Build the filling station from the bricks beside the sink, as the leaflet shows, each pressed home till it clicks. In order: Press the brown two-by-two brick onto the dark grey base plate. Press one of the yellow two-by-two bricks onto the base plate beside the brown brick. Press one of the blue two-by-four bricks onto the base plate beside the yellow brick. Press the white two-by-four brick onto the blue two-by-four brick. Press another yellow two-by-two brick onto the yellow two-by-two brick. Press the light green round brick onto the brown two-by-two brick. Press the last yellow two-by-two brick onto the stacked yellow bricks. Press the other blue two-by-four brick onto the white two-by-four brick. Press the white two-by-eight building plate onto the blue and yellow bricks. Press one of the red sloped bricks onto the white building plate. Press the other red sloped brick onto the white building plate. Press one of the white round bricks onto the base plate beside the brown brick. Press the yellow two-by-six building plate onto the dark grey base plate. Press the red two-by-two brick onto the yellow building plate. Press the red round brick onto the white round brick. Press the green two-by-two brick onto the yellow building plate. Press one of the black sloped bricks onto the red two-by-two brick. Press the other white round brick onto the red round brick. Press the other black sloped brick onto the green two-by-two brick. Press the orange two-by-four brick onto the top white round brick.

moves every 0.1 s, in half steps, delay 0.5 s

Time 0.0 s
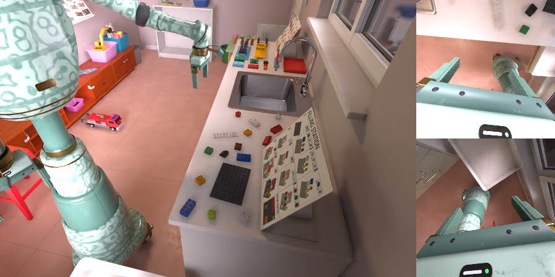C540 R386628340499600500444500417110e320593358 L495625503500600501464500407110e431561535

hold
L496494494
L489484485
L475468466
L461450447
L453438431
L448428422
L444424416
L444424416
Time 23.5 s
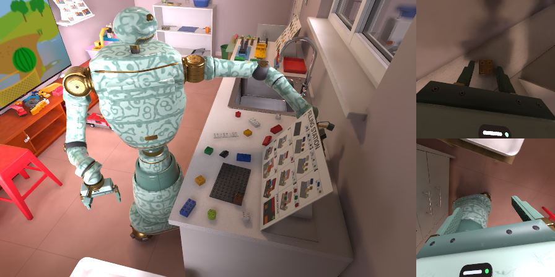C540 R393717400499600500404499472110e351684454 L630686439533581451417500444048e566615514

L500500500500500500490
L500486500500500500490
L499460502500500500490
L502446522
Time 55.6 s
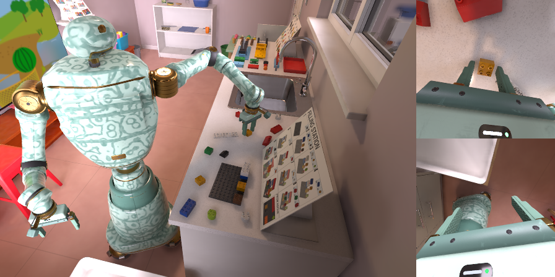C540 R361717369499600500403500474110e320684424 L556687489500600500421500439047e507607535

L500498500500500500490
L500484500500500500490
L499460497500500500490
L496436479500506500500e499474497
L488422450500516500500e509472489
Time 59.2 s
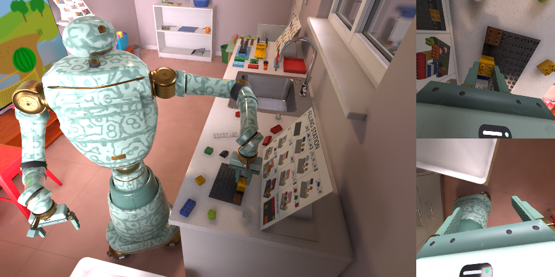C540 R361717369499600500403499474110e320684424 L538679400500600500405500532030e537618472

L499522502
L499518502
hold
hold
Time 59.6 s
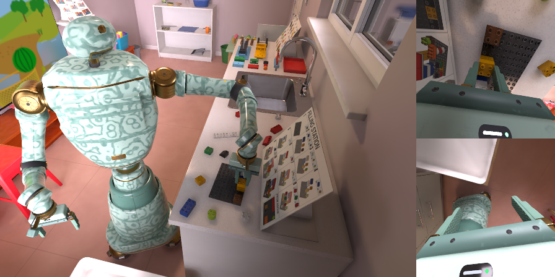C540 R361717369499600500403500474110e320684424 L538681400500600500405500531030e537618472

L499510502
L499502502502500501511
L499500502
hold
hold
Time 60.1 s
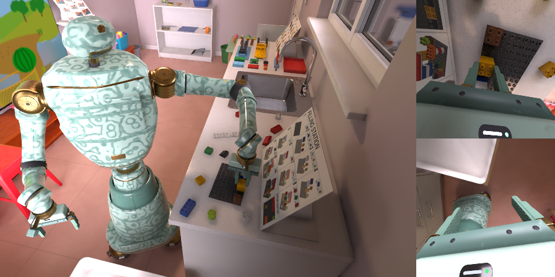C540 R361717369500600500403500474110e320684424 L538681400500600499405501531030e537619472

hold
hold
L493472495
L485446485500500500507
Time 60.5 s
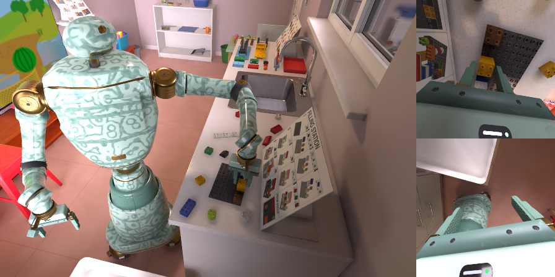C540 R361717369499600500403499474110e320684424 L538682400500600500405500531041e537619472

L459444459e499490461
L431456430500498500516
L418476416
L414496415
L419510419
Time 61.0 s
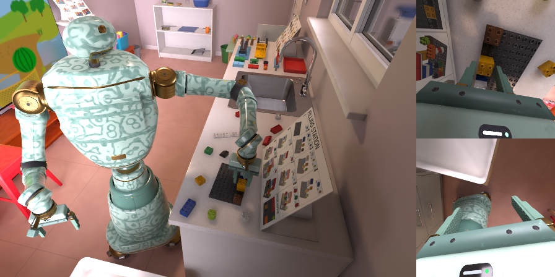C540 R361717369499600500403499474110e320684424 L537679400500600500405500531041e537618472

L428520429
L451528451
L474532474
L489522489497498501500
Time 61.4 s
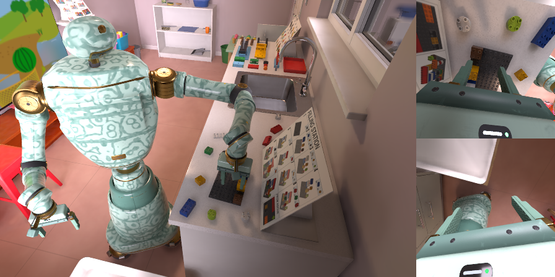C540 R361717369499600500403499474110e320684424 L524670386500600500405500530057e536618457

L496510498
hold
hold
hold
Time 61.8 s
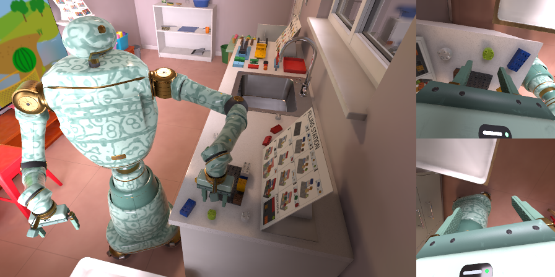C540 R361717369499600500403499474110e320684424 L509674371500600501405500530057e530621440

L501524498500500500490
L502546496
L499548497
L498538499
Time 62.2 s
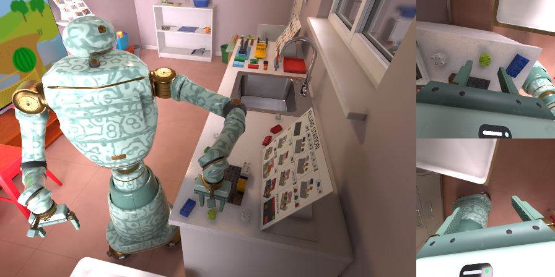C540 R361717369499600500403499474110e320684424 L507677370500600500404500529057e529623439

L500522500
L500508500
hold
L499500502
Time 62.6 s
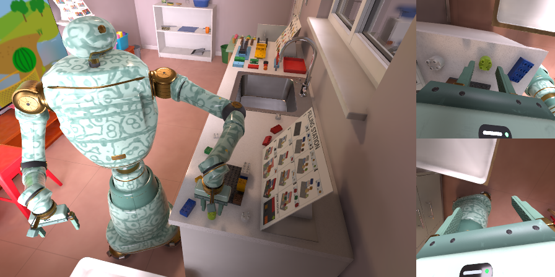C540 R361717369499600500403500474110e320684424 L508684369500600500404500529047e528625439

hold
hold
L500498500500500500460
L500498500500500500460
L500500500500500500460
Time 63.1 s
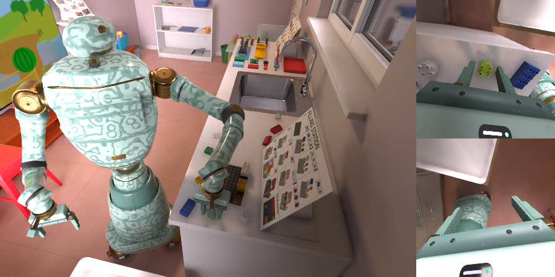C540 R361717369499600500403499474110e320684424 L507688369500600500404500529047e527628438

L500500500500500500490
L501496503500500500490
L503474503500500500490
L510450506
L534438523
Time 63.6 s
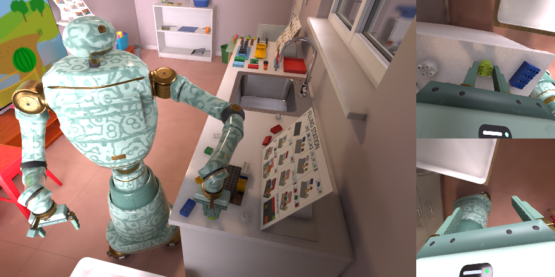C540 R361717369499600500403499474110e320684424 L507688369500600500404500529030e527628438

L562438539
L579456550500502500500
L585478555
L577502549502502501500
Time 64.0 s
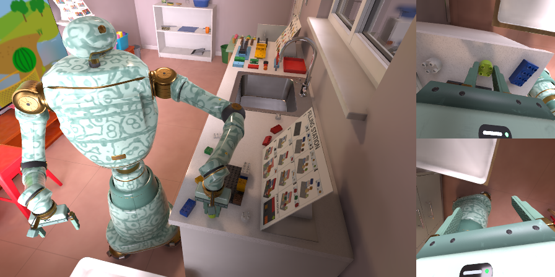C540 R361717369499600500403499474110e320684424 L508684370500600500404500529030e528627439

L559520535
L532526517
L510526506
L499516502
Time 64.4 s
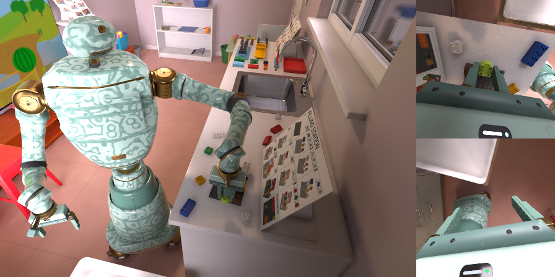C540 R361717369499600500403500474110e320684424 L522673378500600499405500530030e533621448

hold
hold
L500498500
hold
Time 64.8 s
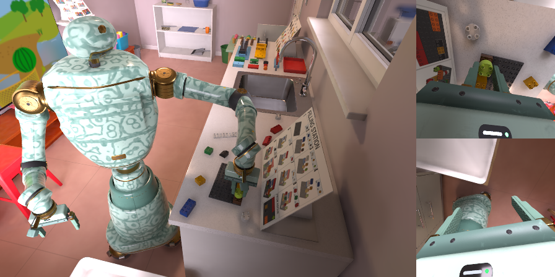C540 R361717369499600500403500474110e320684424 L533678384499600500405499531030e535621456

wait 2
L499502502
L499506502
L499508502
L500508500
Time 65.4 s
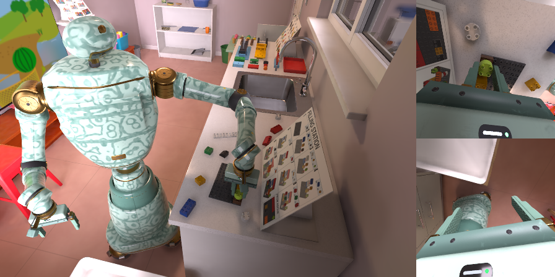C540 R361717369499600500403499474110e320684424 L533679385500600500405500531030e535621457

L500510500
L499512502
L499516502
L499522502
hold
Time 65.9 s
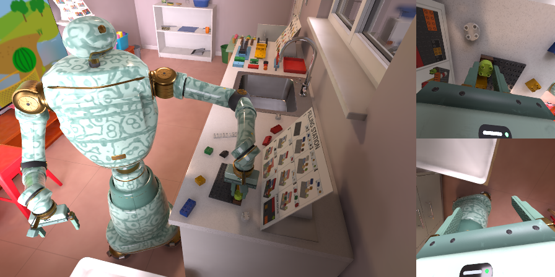C540 R361717369499600500403499474110e320684424 L533680385499600500405499531030e535622457

hold
hold
L499508502
L500502500500500500511
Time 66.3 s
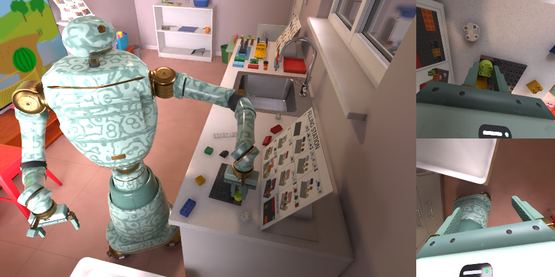C540 R361717369499600500403500474110e320684424 L533682385500600499405500531030e535622457

L500500500
hold
hold
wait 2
L497476503
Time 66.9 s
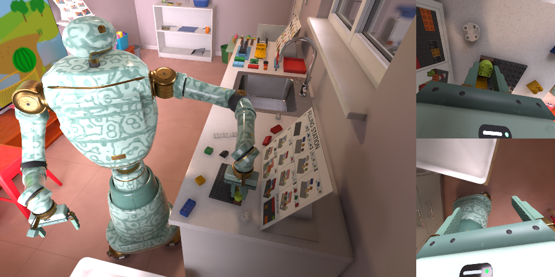C540 R361717369499600500403500474110e320684424 L533682385500600500405500531040e535623457

L488454508500502500505
L466448525500512500500
L440452540500524500512
L421470554500536500500
L413488559502544501516
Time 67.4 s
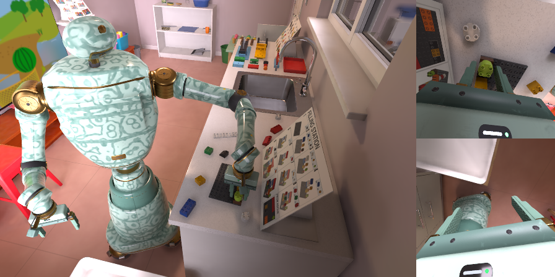C540 R361717369499600500403499474110e320684424 L533682384500600499405500531041e535623457

L412502561503546499500
L415510558502546501500
L421518554504540502500
L431524547504530502500
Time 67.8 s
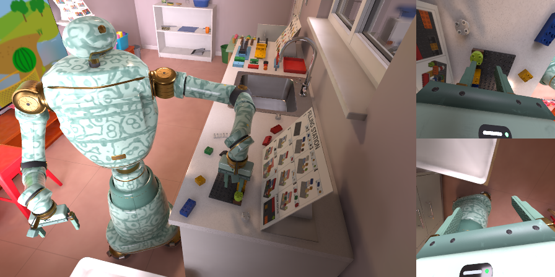C540 R361717369499600500403499474110e320684424 L526672389500600499408500539041e536619461

L453528530502518501500
L476528516
L491520507499502502500
L497510503
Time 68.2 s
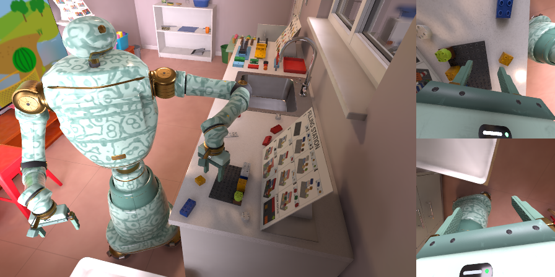C540 R361717369499600500403500474110e320684424 L505671403501600499429501570057e537618468

hold
hold
hold
L500522500500500500490
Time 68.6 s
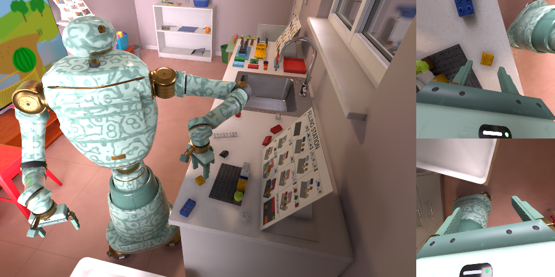C540 R361717369499600500403499474110e320684424 L497677409501600500437500578057e537620469

L498542499
L498544499
L498536499
L499520502
L499506502500500500500
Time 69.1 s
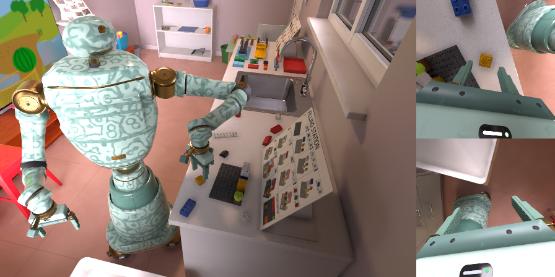C540 R361717369499600500403499474110e320684424 L496678409500600500437500578057e537620469

hold
L500500500
hold
hold
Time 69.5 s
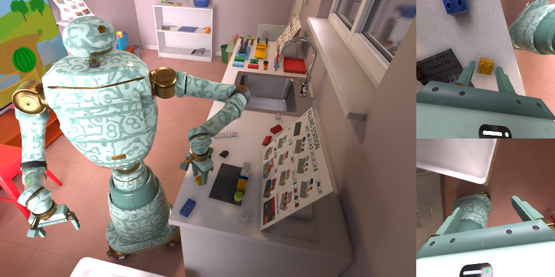C540 R361717369499600500403499474110e320684424 L496687409500600500437500578047e536623468

L500500500500500500460
L500500500500500500460
L499498502500500500467
hold
L500494500
L503474499
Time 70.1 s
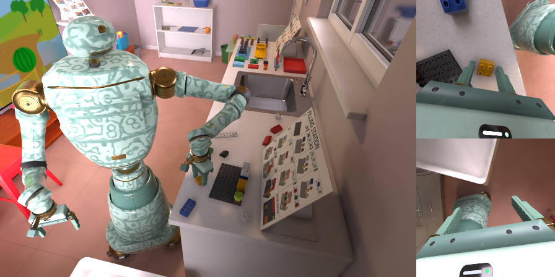C540 R361717369499600500403499474110e320684424 L496688409500600500437500578047e536623468

L512450498500498500500
L541434491500486500500
L572432484500472500500
L595446481500460500500
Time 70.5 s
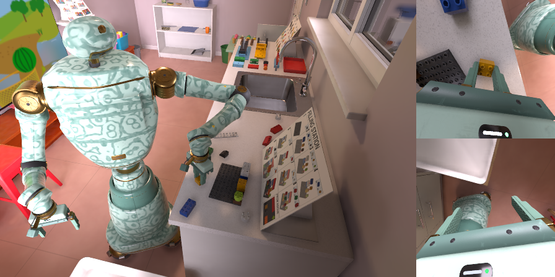C540 R361717369499600500403499474110e320684424 L496688409500600500437500578030e536623468

L609464478500454500500
L609476476500454500500
L604484478501456498500
L590500481501464498500
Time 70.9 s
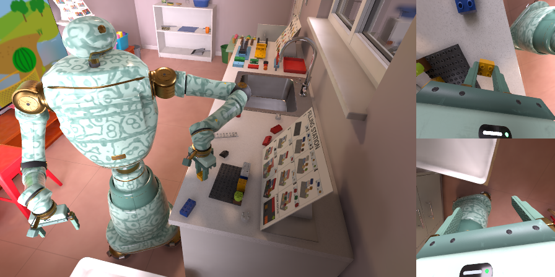C540 R361717369499600500403500474110e320684424 L500678408500600500434500575030e537619470

L572514484499474497500
L541524491499486497500
L512528498
L500520500
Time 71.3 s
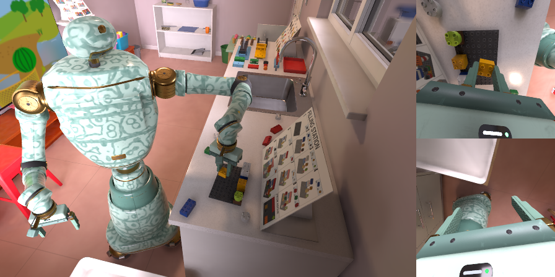C540 R361717369499600500403500474110e320684424 L522669403499600500413499550030e537616474

hold
hold
hold
hold
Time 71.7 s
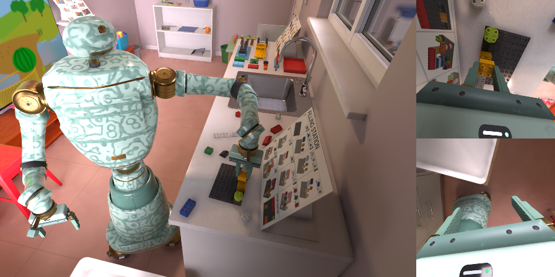C540 R361717369499600500403499474110e320684424 L538671400499600500405499531030e537617472

L499498502500498500500
hold
L500500500500500500500
L500500500
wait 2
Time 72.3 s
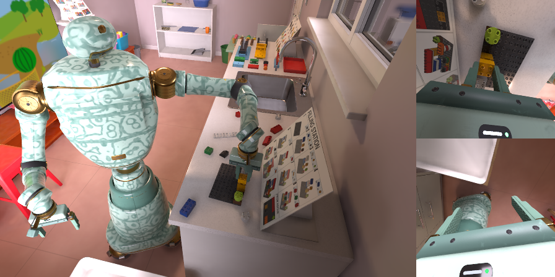C540 R361717369499600500403499474110e320684424 L538674400500600500405500531030e537617472

L500504500
L500508500
L500510500
L500508500
L500510500
L500516500
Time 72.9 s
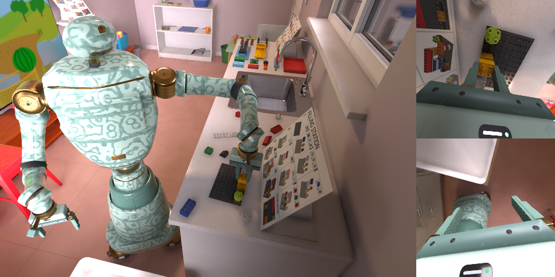C540 R361717369499600500403499474110e320684424 L538674400500600500405500531030e537617472

L500522500
L499528502
L499528502
hold
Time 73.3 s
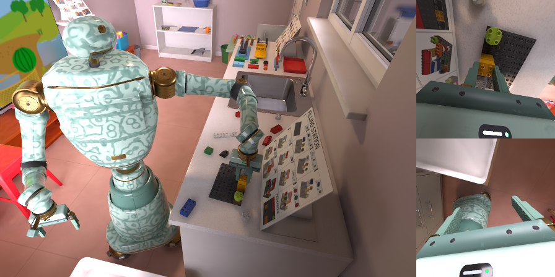C540 R361717369499600500403500474110e320684424 L538676400500600500405500531030e537618472

hold
hold
L500506500
L500502500500502500511
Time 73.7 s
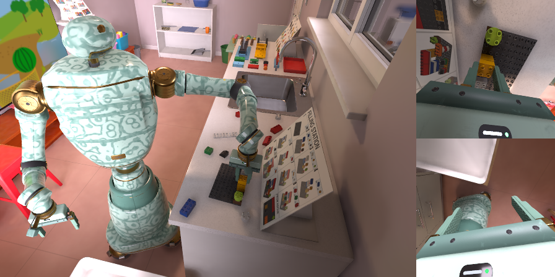C540 R361717369500600500403500474110e320684424 L538677400500600499405500531031e537618472

L500500500
hold
hold
hold
hold
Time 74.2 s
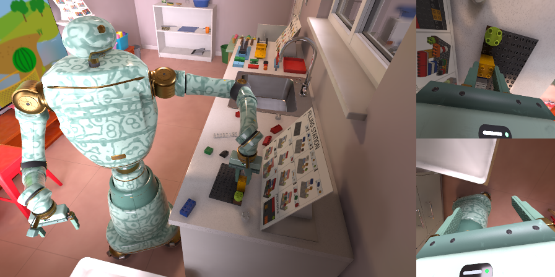C540 R361717369499600500403500474110e320684424 L538678400500600500405500531030e537618472

L498472499
L491444496500500500504
L463430485500502500500e501482483
L433432472500506500505e499484461
L410456461500510500500
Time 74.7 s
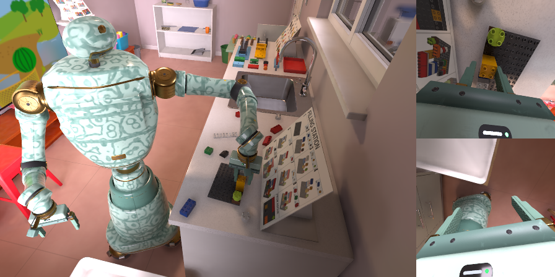C540 R361717369499600500403499474110e320684424 L538678400500600500405500532041e537618472

L394486452502512501506
L388504451502512501500
L390512452500512500500
L394516454500512500500
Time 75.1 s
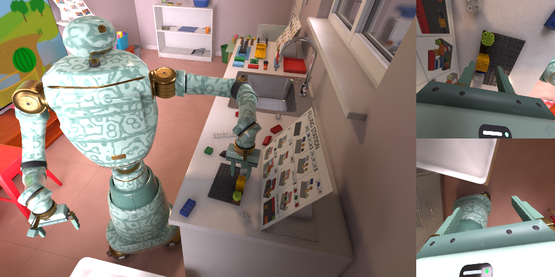C540 R361717369499600500403499474110e320684424 L532666397500600499406500533051e537616470

L397522455500510500500
L416536463499508502500
L433548472499506502500
L461548484499504502500
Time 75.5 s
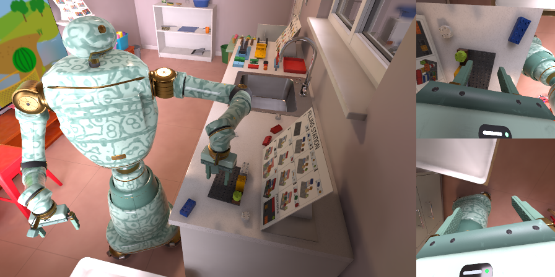C540 R361717369499600500403499474110e320684424 L510663387500600500409500541056e535616456

L483542493
L496528498
hold
L500500500
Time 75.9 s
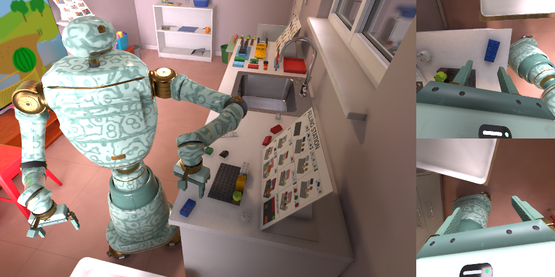C540 R361717369499600500403499474110e320684424 L489670378500600501412500547056e529620439

L499500502
hold
hold
L500522500500500500491
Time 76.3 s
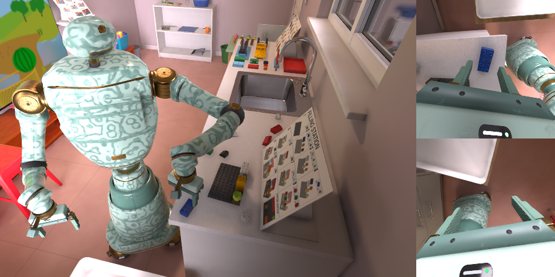C540 R361717369499600500403499474110e320684424 L486678376500600501412499548056e526625435

L500544500500498500500
L502548501
L502538501
L500522500
L500508500498500499500
hold
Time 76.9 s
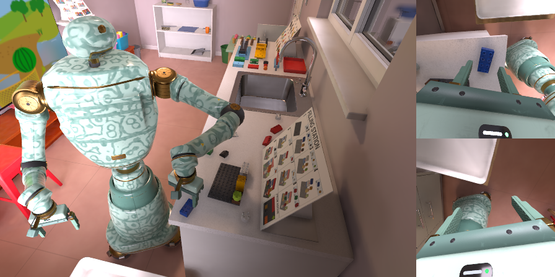C540 R361717369499600500403500474110e320684424 L485680376500600500412500548052e526626436

hold
hold
L500498500500500500460
L500498500500500500460
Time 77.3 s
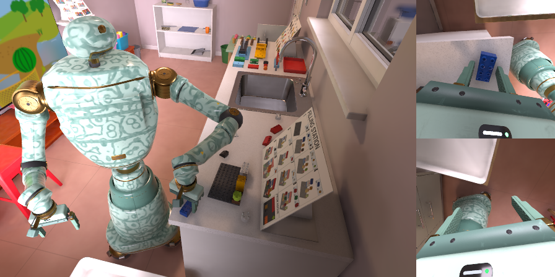C540 R361717369499600500403500474110e320684424 L486688376500600501412499547047e525631436

L499500502500500500460
L499500502500500500490
L499486502500500500490
L501460503500500500490
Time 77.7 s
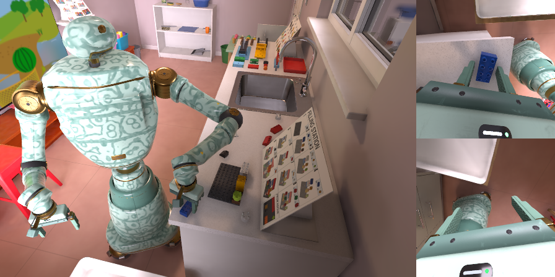C540 R361717369499600500403499474110e320684424 L486688376500600500412500548047e526631437

L513434510
L533416525500496500500
L556420543502494501500
L576442557502494501500
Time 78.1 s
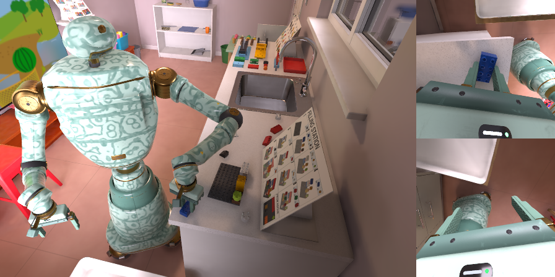C540 R361717369499600500403499474110e320684424 L486688376500600500412500548030e526631437

L589464567502492501500
L594480571503492499500
L598486573503492499500
L598488573500492500500
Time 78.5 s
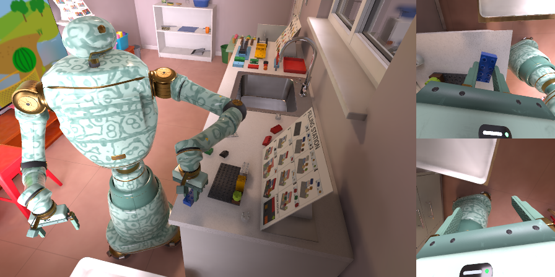C540 R361717369499600500403500474110e320684424 L491673380500600499411500546030e529623440

L596488572500490500500
L596488572501490498500
L591494568503492499500
L582502562501494498500
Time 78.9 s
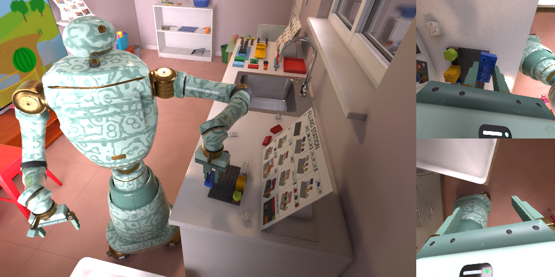C540 R361717369499600500403500474110e320684424 L510666394500600500409500541030e536617458

L564518548501496498500
L541540532500496500500
L520548515
L507540505
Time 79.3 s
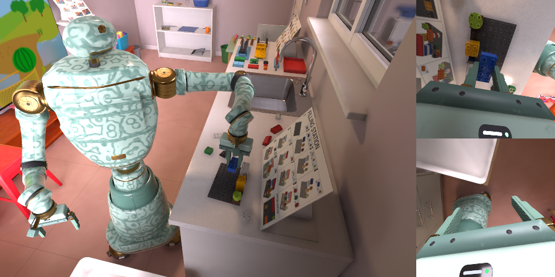C540 R361717369500600500403500474110e320684424 L531664410500600500406500535030e537613480

L499524502
L498510499
hold
hold
